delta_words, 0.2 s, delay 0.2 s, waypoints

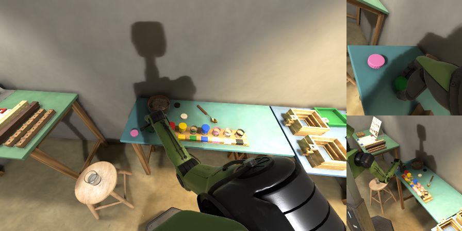R -140 685 492, 0 100 0, -48 0 88, 38, tips 15 17 125, 24 70 126, 6 69 125, -10 40 61. Base. Head -30 49. Camera 701, 0 75 66, 100 0 0

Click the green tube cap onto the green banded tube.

R right 1 up 42 tipaway 0 close 15t502525495i498487497m500488496r500500497 B500500500 E504500
